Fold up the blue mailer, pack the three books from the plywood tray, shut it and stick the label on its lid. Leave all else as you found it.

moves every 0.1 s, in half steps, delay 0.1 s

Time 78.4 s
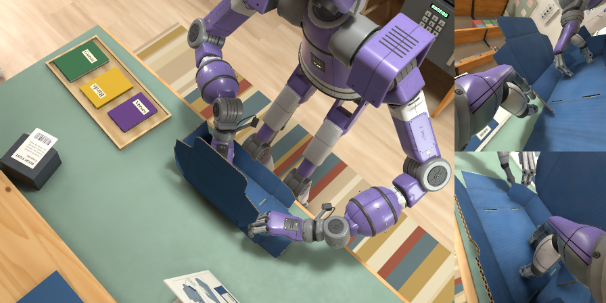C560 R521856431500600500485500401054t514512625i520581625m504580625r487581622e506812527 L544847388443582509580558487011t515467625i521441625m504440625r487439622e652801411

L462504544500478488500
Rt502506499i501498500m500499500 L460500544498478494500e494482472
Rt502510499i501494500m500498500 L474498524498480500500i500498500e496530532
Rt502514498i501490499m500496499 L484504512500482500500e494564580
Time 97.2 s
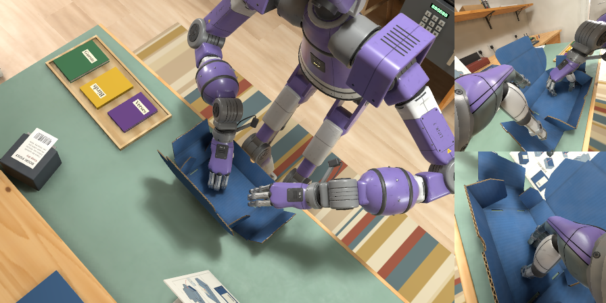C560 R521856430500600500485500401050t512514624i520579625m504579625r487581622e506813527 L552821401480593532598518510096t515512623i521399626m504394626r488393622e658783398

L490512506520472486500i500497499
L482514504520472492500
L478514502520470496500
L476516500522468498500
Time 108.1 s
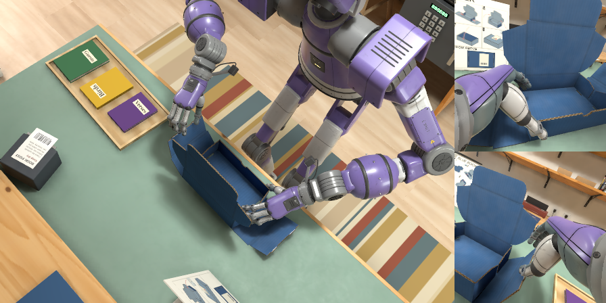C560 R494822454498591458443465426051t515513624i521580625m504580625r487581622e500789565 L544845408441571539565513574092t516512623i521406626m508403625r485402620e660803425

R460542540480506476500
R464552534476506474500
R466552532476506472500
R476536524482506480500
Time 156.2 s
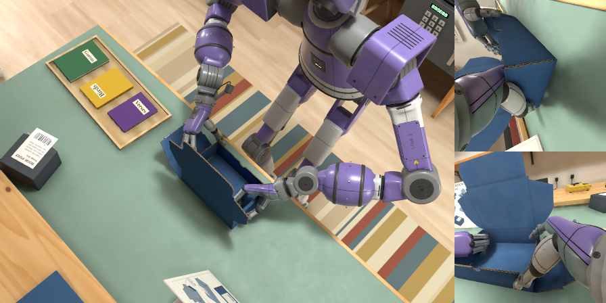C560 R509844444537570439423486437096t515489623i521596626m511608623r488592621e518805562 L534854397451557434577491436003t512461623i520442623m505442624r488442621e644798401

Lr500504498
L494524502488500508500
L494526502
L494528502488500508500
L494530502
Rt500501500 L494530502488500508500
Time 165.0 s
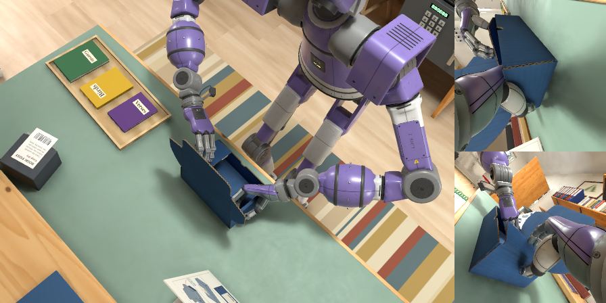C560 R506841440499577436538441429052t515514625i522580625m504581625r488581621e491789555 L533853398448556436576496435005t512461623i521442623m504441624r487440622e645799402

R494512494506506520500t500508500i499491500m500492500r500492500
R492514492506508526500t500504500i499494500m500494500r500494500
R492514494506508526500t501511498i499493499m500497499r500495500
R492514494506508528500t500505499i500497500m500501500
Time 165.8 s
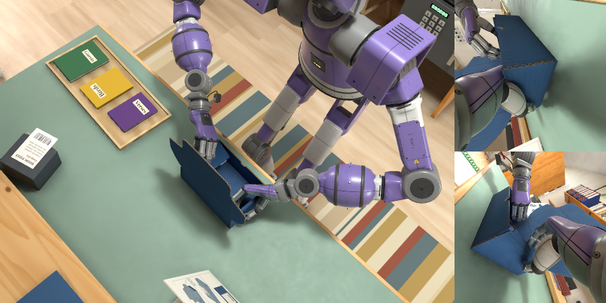C560 R502845438469575442548460422036t515524624i521575625m504575625r488572622e491790552 L533853398448556436576496435005t512461623i521442623m504441624r487440622e645799402

R492510490502502528500t500504499i500495499m500497500r500497500
R494512490502502528500i500495499m500497500r500497500
R496514490504502530500t500504499
R494512488502502530500t500504500i500496500m500498500
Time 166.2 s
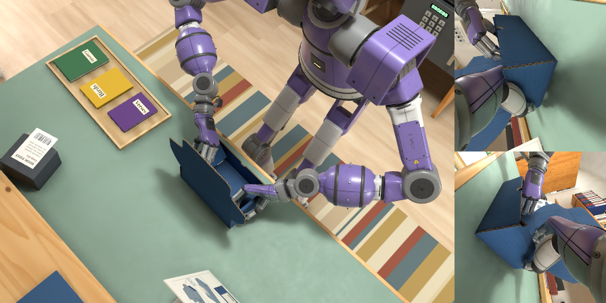C560 R501847437453568444553472420029t515527623i521571625m504571625r488568622e490792549 L533853398448556436576496435005t512461623i521442623m504441624r487440622e645799402

R492512490502502530500t501506499i500496500m500498500r500499500
R494512490502500528500t501507499i500495500r500499500
R494512492500498526500t501509498i500494499m500497499r500498500
R496508494500500518500t501509498i500494499m500497499r500498500
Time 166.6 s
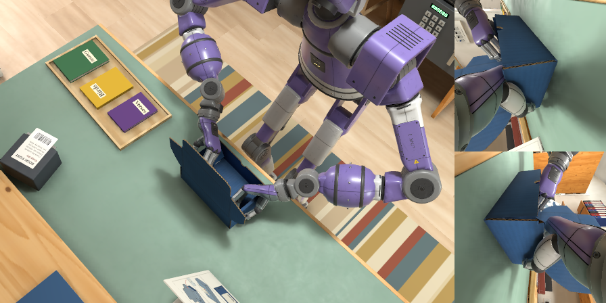C560 R499848435439558446557485420024t515529623i521568625m504569625r488566621e492796547 L533853398448556436576496435005t512461623i521442623m504441624r487440622e645799402

Rt501510498i500494499m500497500r500498500
R498502496500500500500t501510498i500494499m500497500r500498500
Rt501506498i500496499r500498500
Rt501503499i500498499m499500500
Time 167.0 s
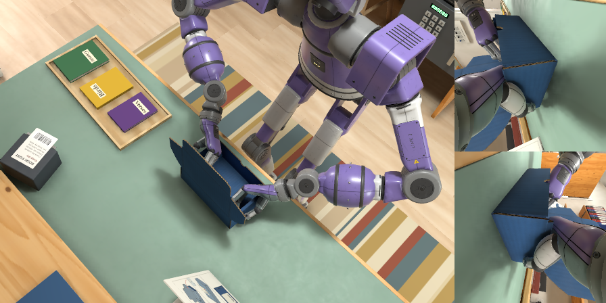C560 R498849435434552446559490420018t515532623i521565625m504565624r488564621e493797546 L533853398448556436576496435005t512461623i521442623m504441624r487440622e645799402

R498502496498500498500m500501500
R498502498492500490500t502509498i500496499m500499500
R496504502488500484500t502512497i500494499
R496510504490498488500r500499500
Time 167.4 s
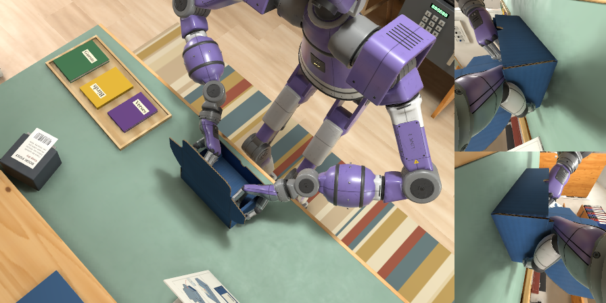C560 R498849435436553444558486420019t515531623i521565624m504565624r488562621e494798547 L533853398448556436576496435005t512461623i521442623m504441624r487440622e645799402

R496514502496498494500t502511497i499492498m500498499
R496520500502500498500t504510497i499491498m500497499r500498500
R498524500504500502500m500496499r500498499
R498526500508500506500r500497499
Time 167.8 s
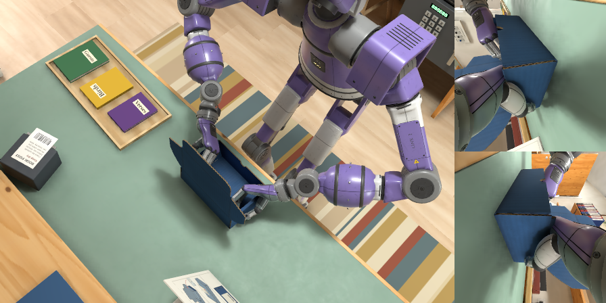C560 R498850435439553441558480421015t513535622i520565625m504564624r488562622e497799549 L533853398448556436576496435005t512461623i521442623m504441624r487440622e645799402

R498528500514502510500t503510497m500498499r500498499
R498530500516502512500
R498530498514500514500m500498499
R498528498512498518500m500498500
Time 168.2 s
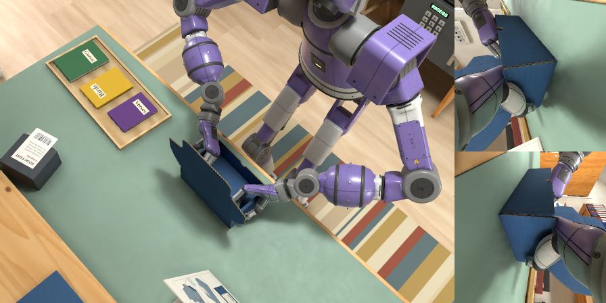C560 R498852436436556447558489419011t512535622i520561624m504562624r488561621e493798546 L533853398448556436576496435005t512461623i521442623m504441624r487440622e644799402

R498526498508498520500
R498522496504498520500t504510498i500498500
R496524498504500518500
R496524498500500514500m500499500
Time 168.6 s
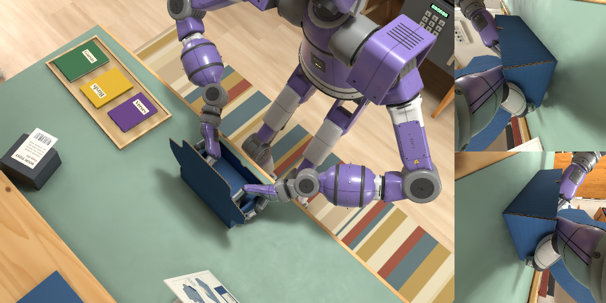C560 R498853436433557453559503419009t512535622i520558623m504560624r488560621e490796541 L533853398448556436576496435005t512461623i521442623m504441624r487440622e644799402

R496522498t504510497
hold
hold
R496514498490500508500t505520492i500491497m500497499r500498500
R496508498488500506500t507533483i500484493m501493497r500497499e516512512
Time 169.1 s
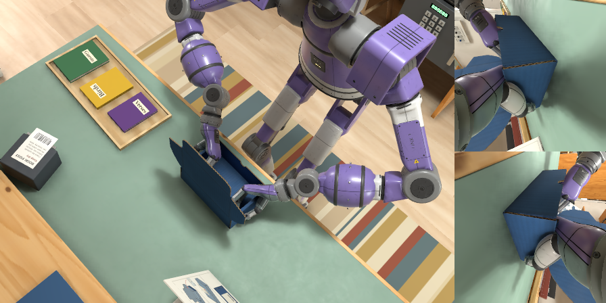C560 R498853436432557454559507420008t513536623i520558624m504560624r488560621e489796540 L533853398448556436576496435005t512461623i521442623m504441624r487440622e644799402

R496506498486500506500t507533482i500483492r500496499e516512512
R498506498488500506500t507535481i499483492m501492497r500497499
R498506498t506535481
Rr501497499
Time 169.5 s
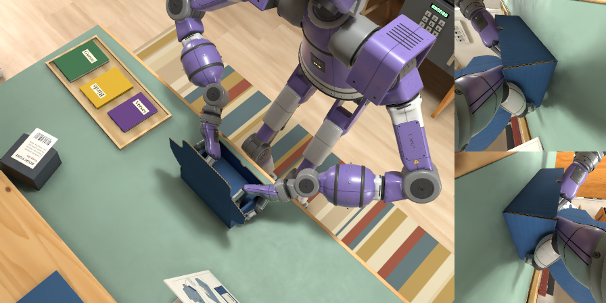C560 R498853436432556453558503419004t514538622i521556623m505557623r487558620e489796541 L533853398448556436576496435005t512461623i521442623m504441624r487440622e645799402

hold
R498506498492498506500i503483492
hold
R498508498t505533483i501484493m499493497
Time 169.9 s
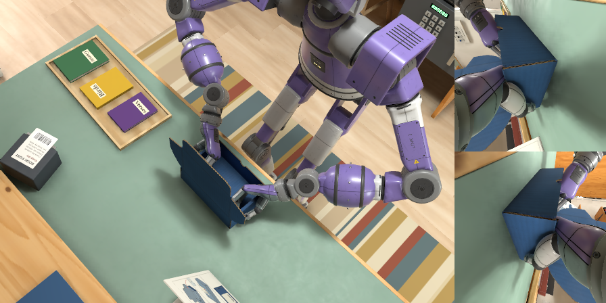C560 R498853436432556453558503419004t515538623i521556623m505557623r488558620e490796541 L533853398448556436576496435005t512461623i521442623m504441624r487440622e645799402

R498512498494498506500t503526488i498489496m499495498r500499500
R498516498498498508500t502522491i498492497m499497499
R498518498500496510500t503519493i501493498m500498500
R498522498500498512500t503516494i500494498m500499500
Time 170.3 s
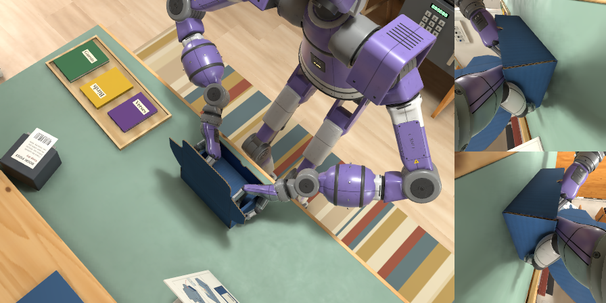C560 R498853436431556454558505419005t514537623i521556624m504557623r488558621e490796541 L533853398448556436576496435005t512461623i521442623m504441624r487440622e644799402

R498524498t503515495i500495499
R498524498498498510500t503514495i499496498 L494514498
Rt503513496m500500499
R496524498t503512496i500497499
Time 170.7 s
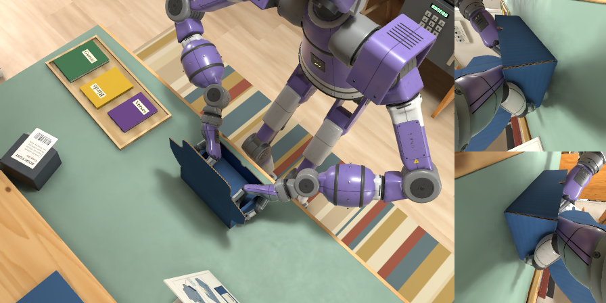C560 R498853436431556454560508420005t513536623i521556624m504557624r488557621e489796540 L533853398448556436576496435005t512461623i521442623m504441624r487440622e644799402

Ri500497499r499500500
Rt503512496
R496522498t504514495i500495498
R496518498492502508500t504520492i500492497m501497499r500499500
R496516500490502506500t505521492
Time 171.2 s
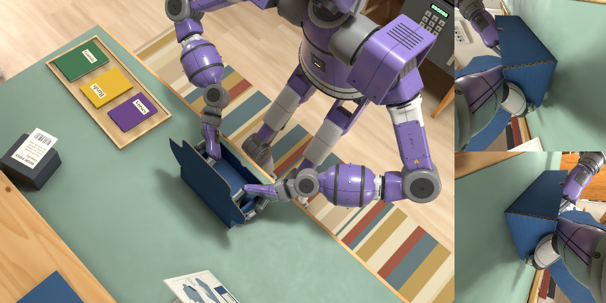C560 R498853436431556455560508420006t513536623i521556624m504558623r487557621e488795540 L533853398448556436576496435005t512461623i521442623m504441624r487440622e644799402

R494512500488500504500i499491497
R494510500488500504500r501498500
hold
hold
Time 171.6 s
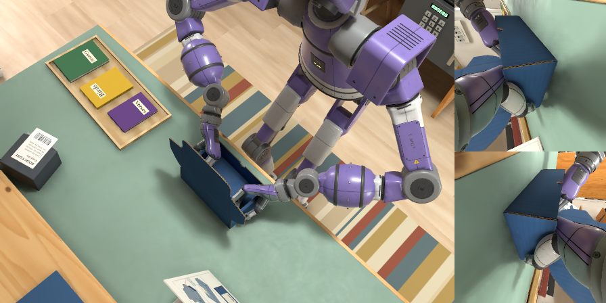C560 R498853436432556454559504419005t514537623i520556624m505558623r488558621e489796541 L533853398448556436576496435005t512461623i521442623m504441624r487440622e644799402

Rr500497499 L496506498t504484494i500503499m501504498r501503499
L496500498t501495499i500501500m500501500r500501500
L494492498t500501500i500499500m500499500r500499500
L496484498t500501500
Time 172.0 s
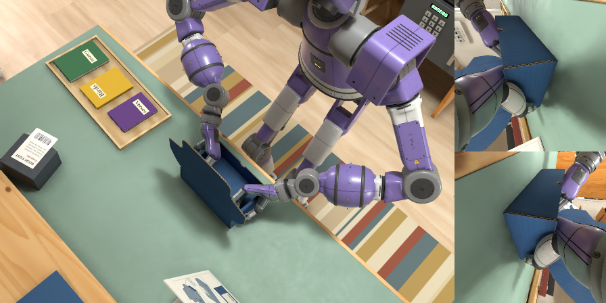C560 R498853436432556453559504419005t514537623i520556624m505558623r488557621e490796541 L533853397448556436576496435006t513462623i521441623m504440625r487440622e645799402

L500474504502500502500t499502500i500498500m500498500r500498500
R496510500 L506468508512502496500t499502500i500498500m500498500r500497500e504464466
L512462510518500492500t500507500i500493501m500494500r500493500e502452456
L514458510522496488500t501516500i500486502m500489500r500490500
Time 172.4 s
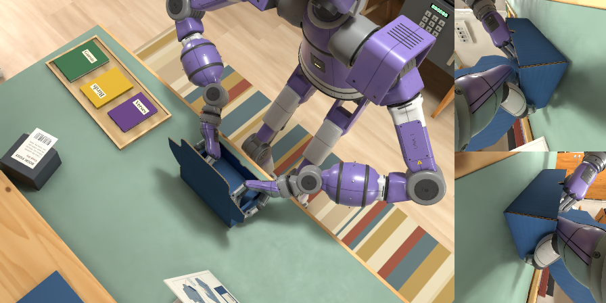C560 R498853436432556453559504419005t514537623i520557624m505558623r488557621e489796542 L534847399447559439575498434012t512465624i521439623m504438625r487437622e646795399

L516454510526492482500t502520501i500480502m500484501r500489500
L516456510528488480500i500484501m500487500r500488500
L516460504530486480500i500492500m500492500r500490499
L514466498530486482500t501503500i500499500
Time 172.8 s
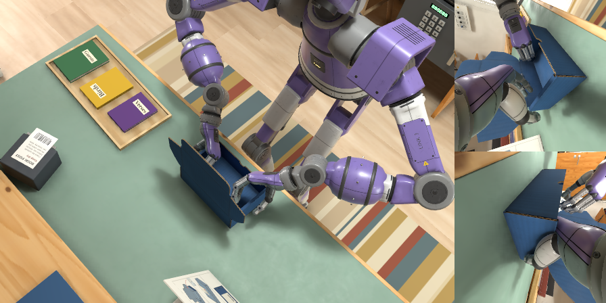C560 R498853436432556453559504419005t514537623i520557624m505558623r488557621e490796542 L538838401460576448580501440049t514484624i521419625m504422625r487423622e645785391

L512474488532484488500i500502500
L512484478532482492500
L512488472532480494500t500501500
L512490472532480494500
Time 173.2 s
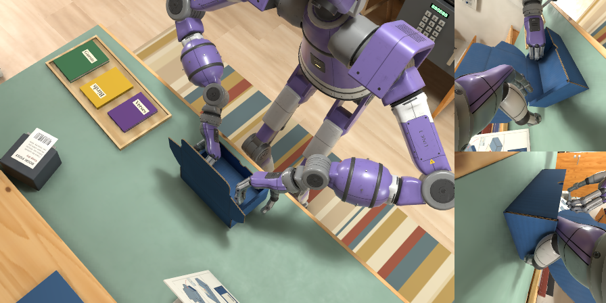C560 R498853436432556453559504419005t514537623i520557624m505558623r488557621e490796542 L541834399473589463587506451051t515486624i521420625m504420625r487419621e645778387

L512490474532480494500
L512490472532482494500
L512488472534482494500
L512488472534480494500
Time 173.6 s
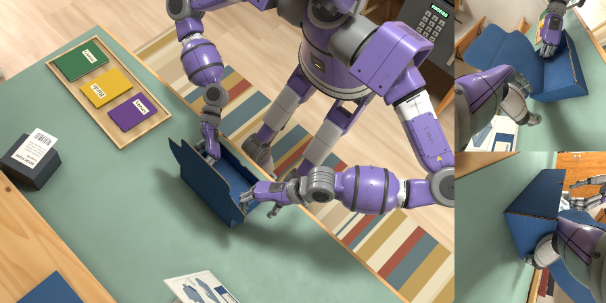C560 R498853436432556453559504419005t514537623i520557624m505558623r488557621e490796542 L544831394481596482593512466051t515487624i521420625m504420625r487419621e647772385

L514490472532480494500
L514490472532480494500
L514492472534480494500
L512492472534482494500
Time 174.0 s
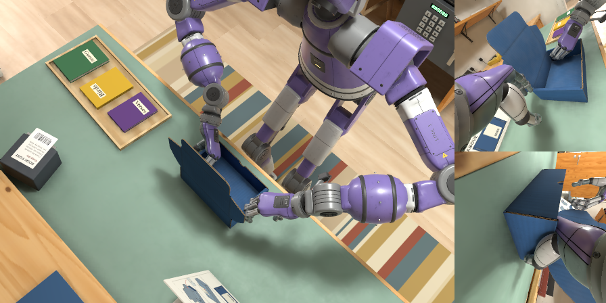C560 R498853436432556453559504419005t514537623i520557624m505558623r488557621e490796542 L548829389486599503598514483051t515487624i521420625m504420625r487419621e649768384

L512490472532482494500
L512490474532480494500
L514492474532480494500
L514494472532480494500
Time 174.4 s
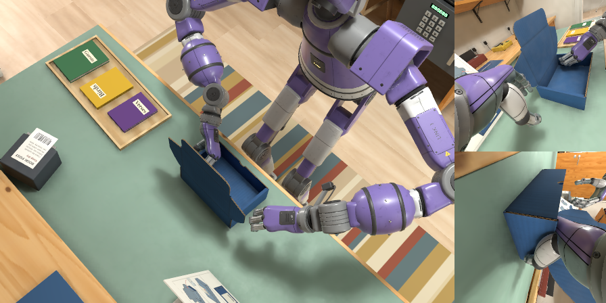C560 R498853436432556453559504419005t514537623i520557624m505558623r488557621e490796542 L551827384489596525599512500051t515487624i521420625m504420625r487419621e650766384

L510494474532480496500
L502498478532482500500
L492504484532482504500
L486508490532480506500
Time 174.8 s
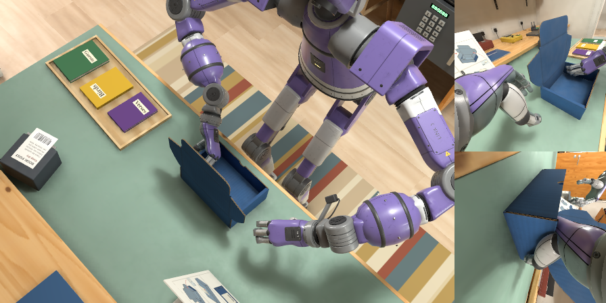C560 R498853436432556453559504419005t514537623i520557624m505558623r488557621e490796542 L552825379485588545598508516051t515487624i521420625m504420625r487419621e650767385

L484508492532480508500
L482508490532480508500
L482510492532480508500
L482510492530480508500
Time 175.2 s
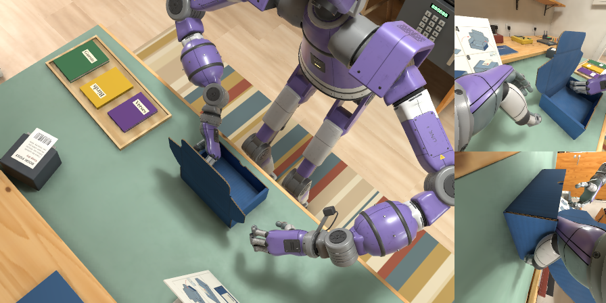C560 R498853436432556453559504419005t514537623i520557624m505558623r488557621e490796542 L548826378473574562594507532051t515487624i521420625m504420625r487419621e648772385

L484510492532480508500e490520504
L482510492532480508500
L482510492530480508500
L484510494530480508500
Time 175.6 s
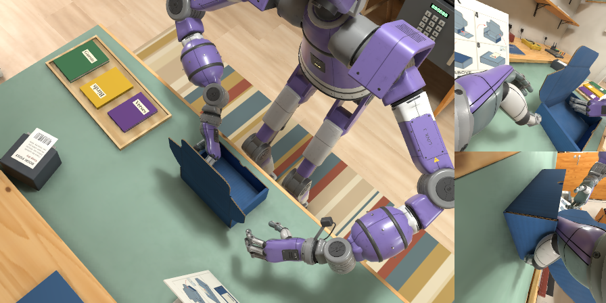C560 R498853436432556453559504419005t514537623i520557624m505558623r488557621e490796542 L544828377460556572588503547051t515487624i521420625m504420625r487419621e646777386

L490506496518488504500
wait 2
L500500500500500500500
L498500500
R496514500 L488500512
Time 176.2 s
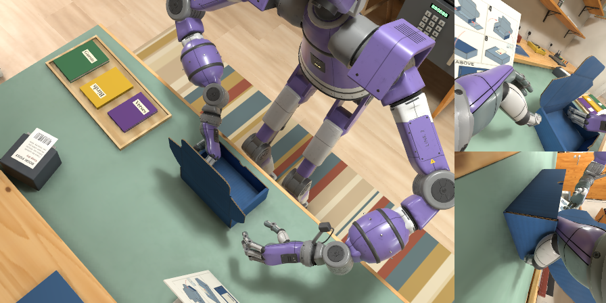C560 R498853436432556453559504419005t514537623i520557624m505558623r488557621e490796541 L542828377453547575585500553051t515487624i521420625m504420625r487419621e645780388

R496516500 L478500526
L474500532
L478502532500498500500
L492500528
